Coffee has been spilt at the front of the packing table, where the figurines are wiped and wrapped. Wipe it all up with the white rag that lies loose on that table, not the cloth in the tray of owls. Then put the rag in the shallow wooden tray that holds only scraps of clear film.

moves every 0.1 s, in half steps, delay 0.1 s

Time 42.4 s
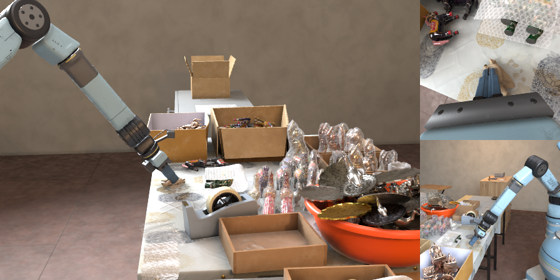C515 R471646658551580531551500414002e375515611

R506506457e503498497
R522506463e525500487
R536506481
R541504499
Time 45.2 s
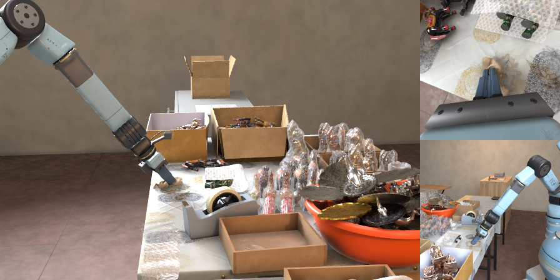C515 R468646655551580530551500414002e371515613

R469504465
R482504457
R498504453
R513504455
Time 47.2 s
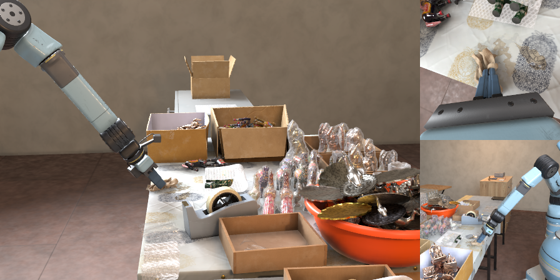C515 R462646647551580531551500414002e360515617

R498488496
R500470494
R504442495
R504422495
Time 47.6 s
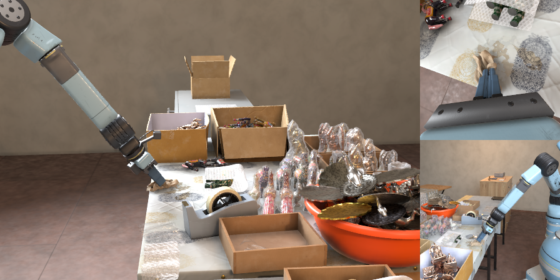C515 R462642646551580530551500414002e360512615

R507406492
R507404492e541412390
R512422489e553430392
R518444486
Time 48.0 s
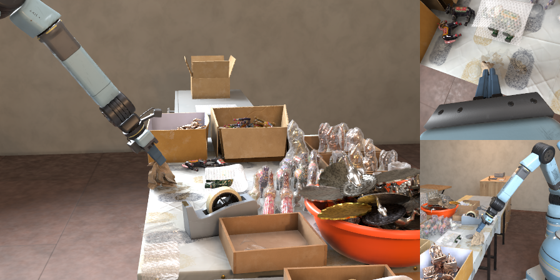C515 R463623645551580530551500414002e366495597

R520456483
R527460476
R546470460
R559484448
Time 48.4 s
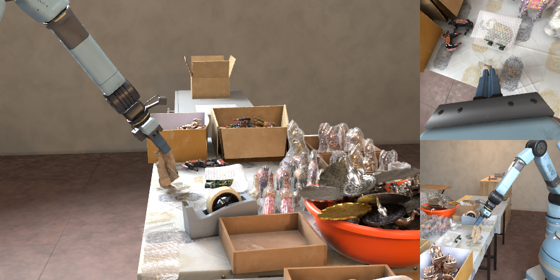C515 R469615640551580530551500414002e379486576

R563502444
R554522454
R539540468
R520554483e486534583
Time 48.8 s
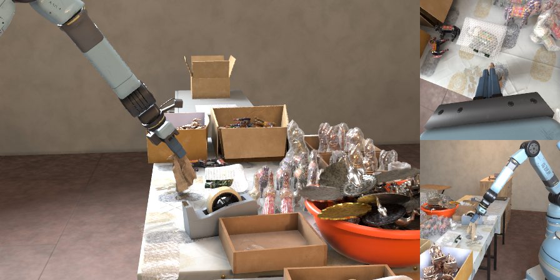C515 R481617629551580530551500414002e390488565

R505562494e470544610
R500564500e470552607
R499564502e478556595
R499564502
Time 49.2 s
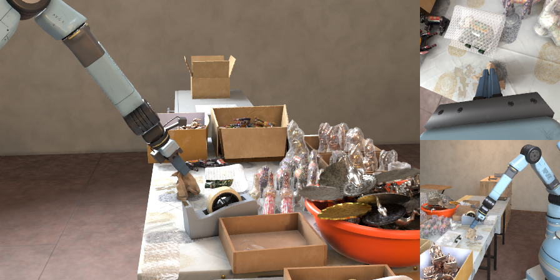C515 R482631628551581531551500414002e386496583

R499564502
R499560502
R497546503
R499528502
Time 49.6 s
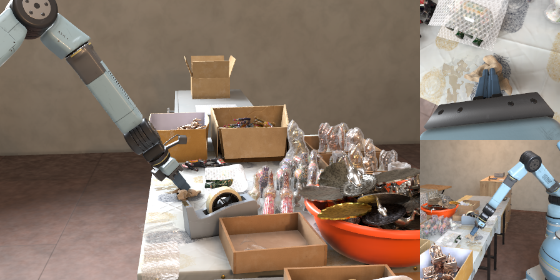C515 R482644628551581530551500414002e385508598

R500512500
hold
R498504499
hold
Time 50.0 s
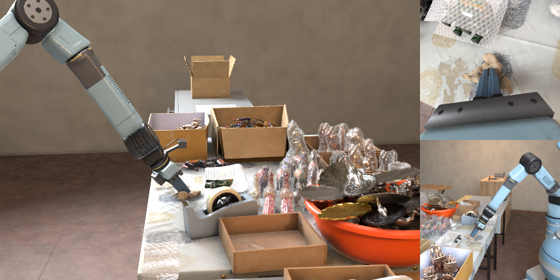C515 R482646628551580531551500414002e385511601

hold
R488504511
R482504524
R491504535
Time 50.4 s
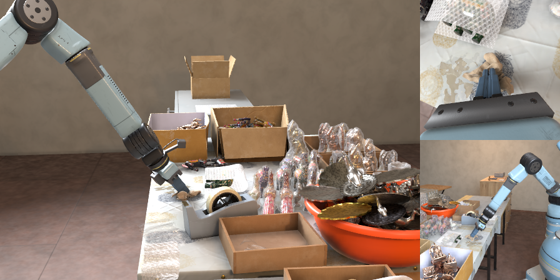C515 R481646629551580530551500414002e384511602

R513504533
R530504521
R539504505
R534504482
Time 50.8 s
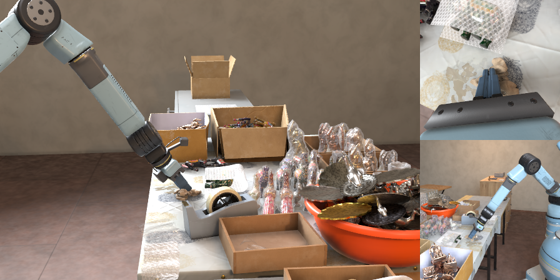C515 R484646635551580530551500414002e386512601

R523504467
R506504460
R487504460
R471504469
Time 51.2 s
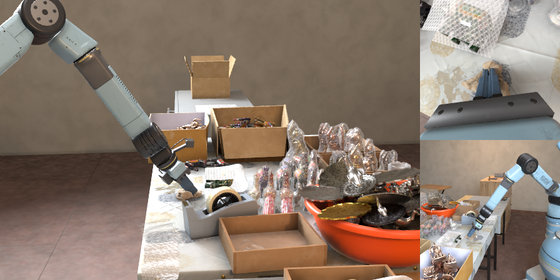C515 R487646629551580531551500414002e390512598

R461504484
R458504503
R459504520
R471504533
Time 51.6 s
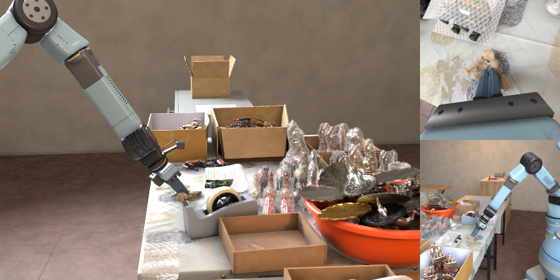C515 R480646627552580531551500414002e384511602

R484504542
R500504545
R515504540
R530504529
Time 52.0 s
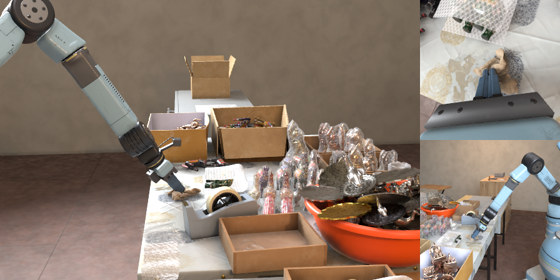C515 R478646634551580530551499414002e381511604

R538504517
R541504499
R540504482
R529504467
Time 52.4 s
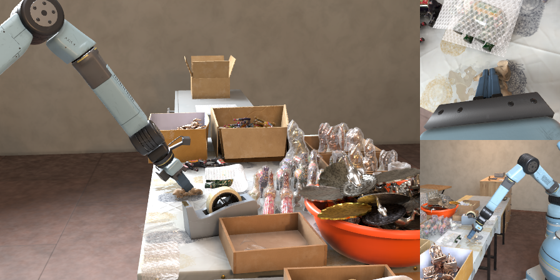C515 R485646636551581530551500414002e388512599

R514504459
R493504459
R477504466
R462504480
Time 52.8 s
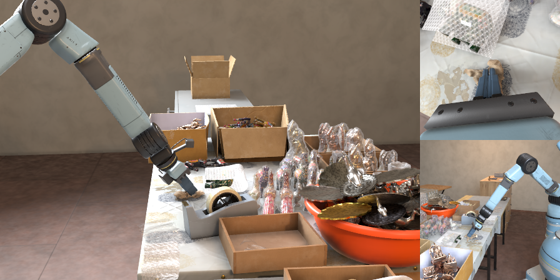C515 R487646629551580531551500414002e390512597

R456504493
R455504511
R460504524
R470504535
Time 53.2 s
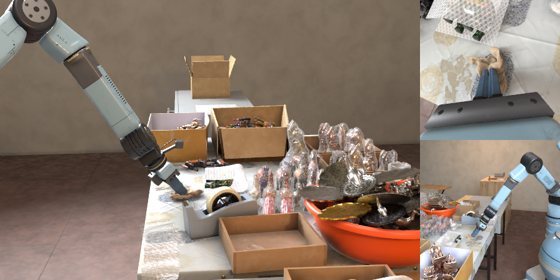C515 R479646629552580531551500414002e383511602

R480504541
R496504544
R511504542
R528504532
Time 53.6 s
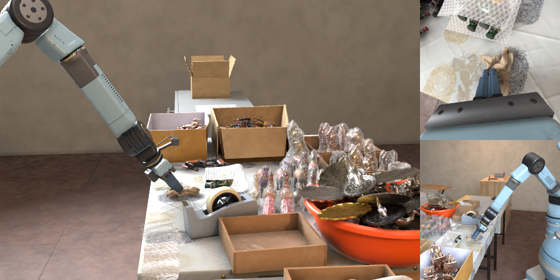C515 R477646637551580530551499414002e380511604

R538504517
R538504496
R531504477
R513504464
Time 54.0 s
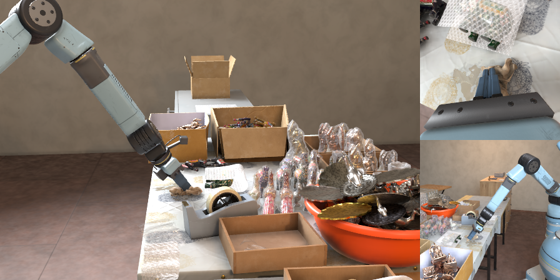C515 R483646639551580530551500414002e387512600

R496504459
R477504466
R466504475
R457504491
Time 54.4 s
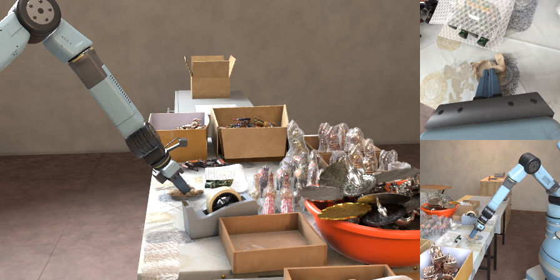C515 R482646632551580531551500414002e386511600

R455504506
R457504521
R467504532
R480504541
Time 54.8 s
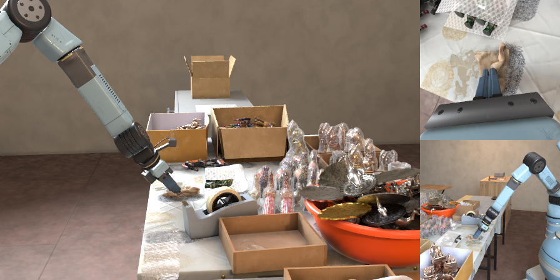C515 R474646634552580530551500414002e378510605

R490504542
R496504529
hold
R498504506
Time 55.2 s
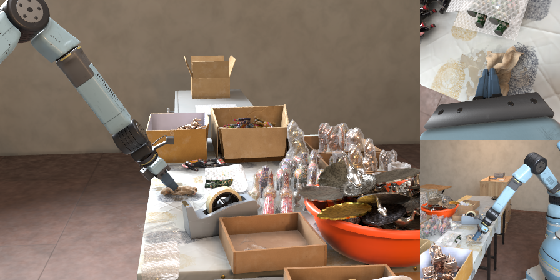C515 R472646640551580530551499414002e376511606

hold
hold
R501488508
R502466513
